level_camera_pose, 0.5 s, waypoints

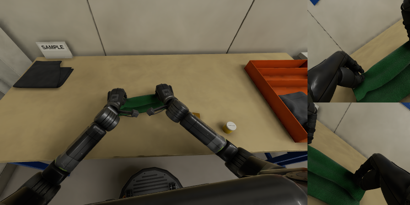R 25 532 440, -17 86 48, -20 -51 84, 0, tips 15 39 124, 21 46 124, 4 50 126, -12 47 121, -28 49 109. L -156 533 415, 3 86 51, 4 50 -86, 1, tips 16 -37 125, 22 -54 127, 4 -51 126, -13 -47 122, -28 -49 110. Base. Head -8 52. Camera 585, 0 81 59, 100 0 0
R506633360483586548480449584000t500500500i500500500m500500500r500500500l500500500 L461633354503586551504550414001t500500500i500500500m500500500r500500500l500500500 B500500500 E500500

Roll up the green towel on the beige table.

R506635362487598516478481596000t502521491i498491495m500494496l501501500 L461635356508598519505518402000t501477490i498516493m501507496
